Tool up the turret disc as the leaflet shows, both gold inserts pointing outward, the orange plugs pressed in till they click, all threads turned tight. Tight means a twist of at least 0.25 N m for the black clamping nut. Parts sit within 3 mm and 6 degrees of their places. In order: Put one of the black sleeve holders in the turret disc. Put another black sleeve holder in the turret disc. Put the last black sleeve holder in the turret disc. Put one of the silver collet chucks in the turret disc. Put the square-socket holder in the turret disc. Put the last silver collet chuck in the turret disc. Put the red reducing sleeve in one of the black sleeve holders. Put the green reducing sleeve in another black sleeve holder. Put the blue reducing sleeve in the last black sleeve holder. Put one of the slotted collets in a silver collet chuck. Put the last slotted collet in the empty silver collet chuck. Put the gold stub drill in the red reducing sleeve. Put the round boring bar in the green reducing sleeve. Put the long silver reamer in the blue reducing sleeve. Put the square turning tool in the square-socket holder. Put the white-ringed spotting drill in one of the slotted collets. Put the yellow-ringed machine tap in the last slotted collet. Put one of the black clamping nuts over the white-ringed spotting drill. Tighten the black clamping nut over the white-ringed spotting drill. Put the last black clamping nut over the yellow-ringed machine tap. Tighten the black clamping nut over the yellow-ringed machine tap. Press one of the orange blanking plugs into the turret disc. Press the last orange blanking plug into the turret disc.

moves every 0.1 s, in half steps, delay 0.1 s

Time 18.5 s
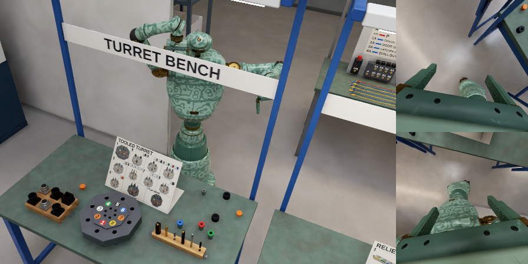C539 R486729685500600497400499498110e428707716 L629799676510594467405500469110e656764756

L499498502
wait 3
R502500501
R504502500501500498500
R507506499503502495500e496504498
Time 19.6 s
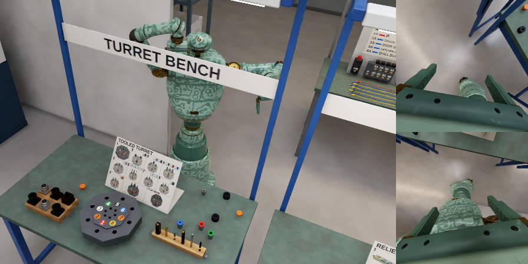C539 R489731685506600499400506500110e427708715 L629799676511594467405500469110e656764756

R534516504509510478500e489510490
R542514506514512473500e489512487
R551512511518518469500e488514485
R557506516524522467500e487514486
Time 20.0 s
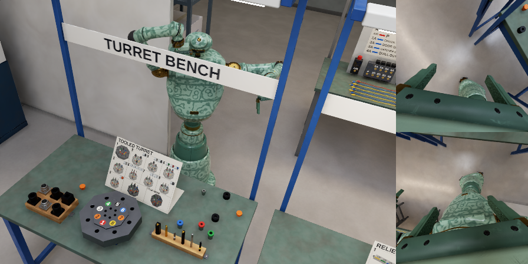C539 R497734686523597506403522510110e425710712 L629799676511594467405500469110e656764756

R564500520528526463500e485516485
R569492523537530459500e481520484
R570480525546536454500e479522484
R571468523555542454500e479524484
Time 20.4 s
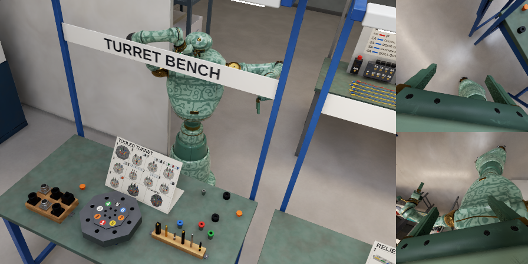C539 R511734690550584520416541536110e422714709 L629799676511594467405500469110e656764756

R571454519566546455500e480524483
R567440510578548455500e480526483
R560430497590552457500
R550424478600554459500
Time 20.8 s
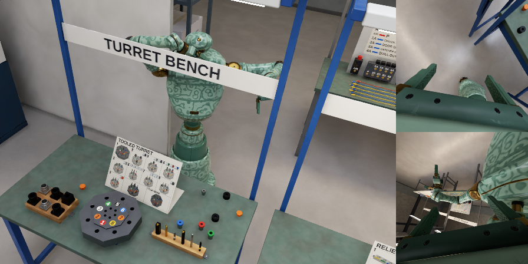C539 R525724693580551531449533579110e418718706 L629799676511594467405500469110e656764756

R537424459610554462500
R524430436620554463500
R508444414628552465500
R496468394634552468500
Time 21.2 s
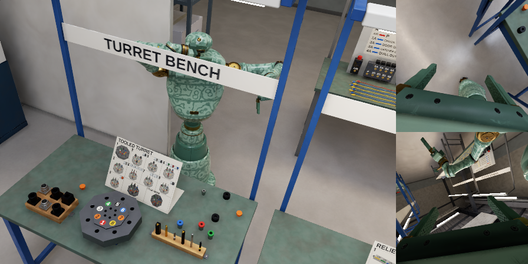C539 R533709683598506518485466593110e414724703 L629799676511594467405500469110e656764756

R485500382638550473500
R477538375642548474500
R470576376643550475500
R462614386642550479500e485538481
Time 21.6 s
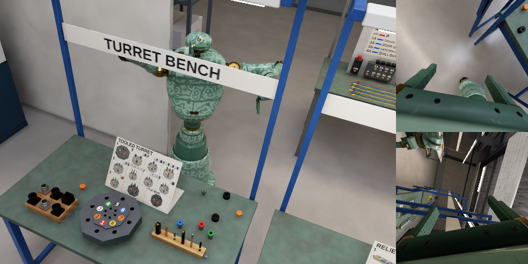C539 R529712659596489476495403525110e410731700 L629799676511594467405500469110e656764756

R458648404639552484500e489530486
R454668429633554488500e494528486
R451684456625556493500e496530482
R445688480616558497500e498528483
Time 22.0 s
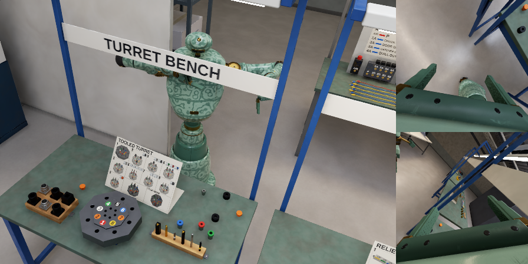C539 R520743640581520444476426438110e408738697 L629799676511594467405500469110e656764756

R440686507607558502500e499526484
R436678532600558507500e499528484
R433664551590556513500e501524485
R432646562581554517500e503522486
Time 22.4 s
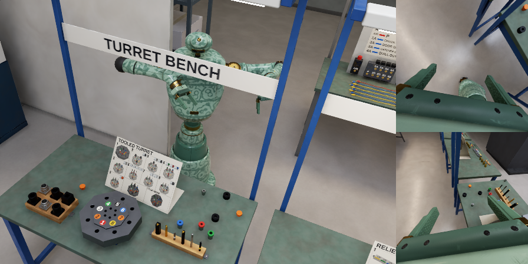C539 R508780643557564447444483419110e407744694 L629799676511594467405500469110e656764756

R432626571572552522500e502520488
R434604576562546523500e501522489
R436588575552542525500e500518491
R440572572545536526500e503518490
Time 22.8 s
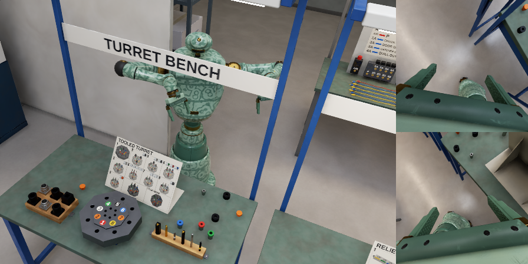C539 R494805657531590470419508442110e407749692 L629799676511594467405500469110e656764756

R444556568538532527500e503516490
R451544560533526524500e504510493
R460534551526522520500e503508495
R466524543520518517500e503510495
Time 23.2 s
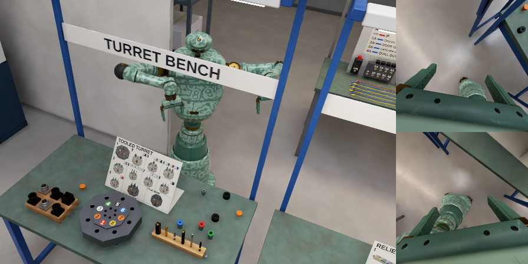C539 R483816671510599490407506463110e407751691 L629799676511594467405500469110e656764756

R474516534515512515500e503510495
R482510522511508510500e502506496
R488506514507504508500e502502496
R495502506503502504500
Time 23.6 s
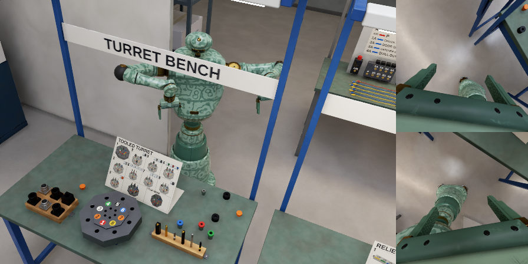C539 R478819677501600499404501471110e407753690 L629799676511594467405500469110e656764756

hold
hold
R478492495496506498460 L477500501
R452484489492512498460 L453500500
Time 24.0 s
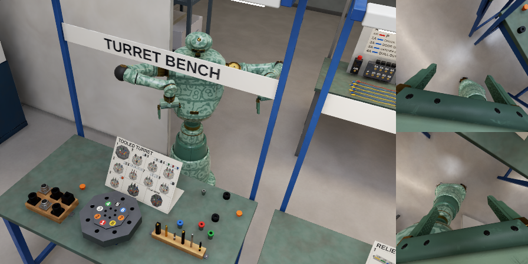C539 R478819677500600500404500472110e405753692 L629799676511594467405500469110e656764755

R430476484488516498460 L435498500
R418470480486518497488 L433498499501500498500
R412468479484520496500 L442498499
R408466477483520498500 L456500498
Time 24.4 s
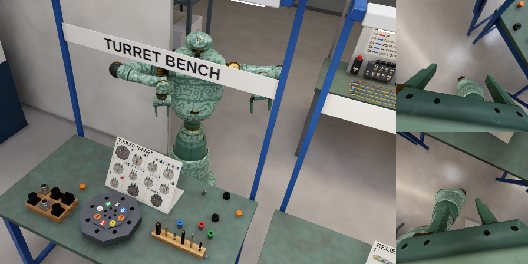C539 R463814673502600490401501484058e392756707 L616799676511594467405500469110e656770743

R407466479484520501500 L476500499
R407466479484522501500 L491500500
R415470481484520501500
R424472481486518502500
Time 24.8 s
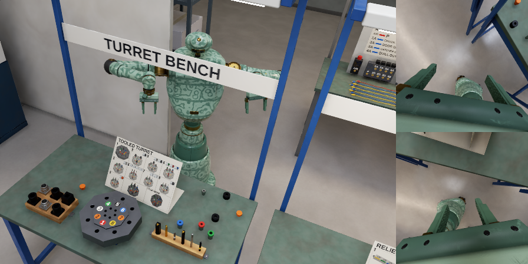C539 R444807669501598478400501498058e383762724 L611799676511594468405500468110e656772739

R439478484487514502500
R455482488492510503500
R474490493496506503500
hold
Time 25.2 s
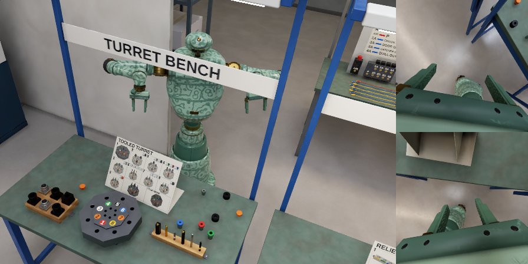C539 R432803666498596471400500507058e381765731 L611799676511594468405500469110e656772739

hold
hold
B501499501
B505495505
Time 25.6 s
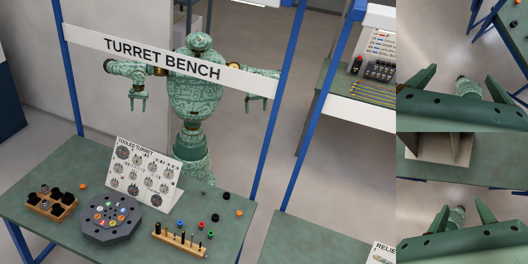C539 R432803666498596471400500508058e381765730 L611799676511594468405500468110e656772739

B511490510
B516484516
B521480521
B526476525
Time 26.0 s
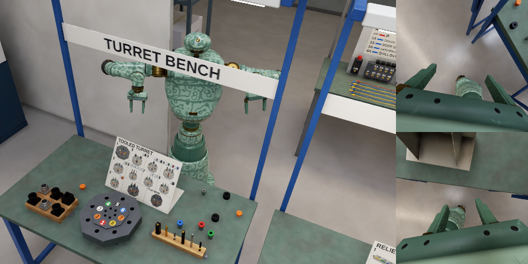C539 R431803658498596471400500504058e377765718 L609799674512594468406500465110e651772739

B529473528
B531471530
R498500499 B533469531
B534469531
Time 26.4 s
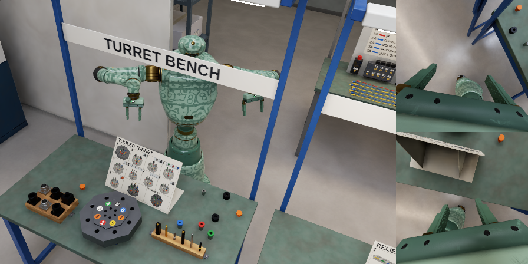C539 R428803638501596471400500496058e369765693 L605799669515594469409500458110e641772737

B533470531
B530472528
B527474526
B522479522
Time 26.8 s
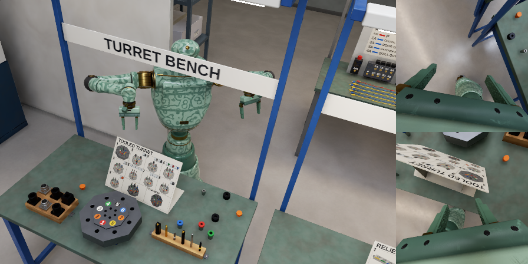C539 R427803617503596471401500487058e364765668 L601799663517594471413500450110e631772734

B518483517
B513488512
B507494506
B503495504
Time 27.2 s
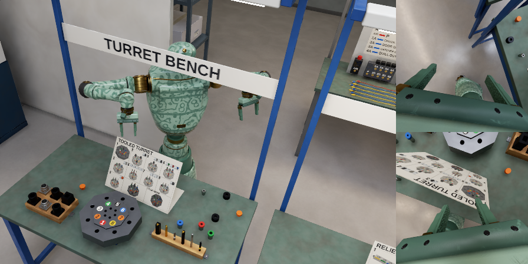C539 R427803606505596472401500483058e362765657 L599799660519594472416500446110e627772733

R502496505498500499500 B506489509
L497498501 B513479518
B520469527
B525461534
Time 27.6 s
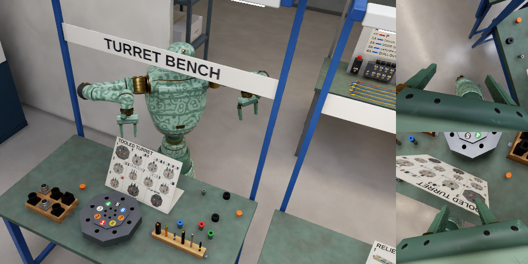C539 R427802600506595471402500479058e359765644 L596799660519594472418500443110e619772732

B528456539
B531453542
B531453542
B530455541
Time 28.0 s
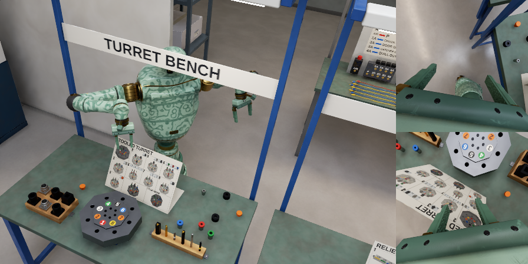C539 R426803577509596472405500468058e354765612 L588799656523594474425500434110e602772730

B525460535
B521467529
B515477521
R502498505 B508487511
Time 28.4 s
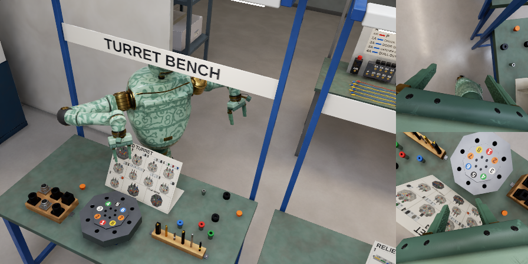C539 R428803557512596473409500459058e353765589 L581799651525594477431501427110e590772728

hold
hold
hold
hold
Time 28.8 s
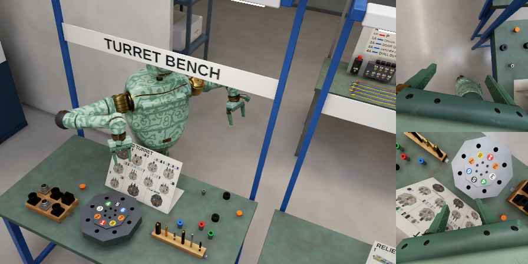C539 R429803555512596473409500458058e353765587 L581799651525594477432500426110e589772728

R495502497
R471510496500506500500
R442518495500512500500
R416528492500516500500
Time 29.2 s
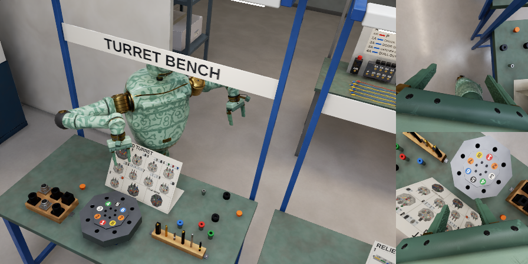C539 R425804554512596473408500461058e349769591 L581799650525594477432500426110e589772728

R400534489500520500500
R392536487500522500500
R391536489499522502500e466554579
R391536489499522502500e475552575
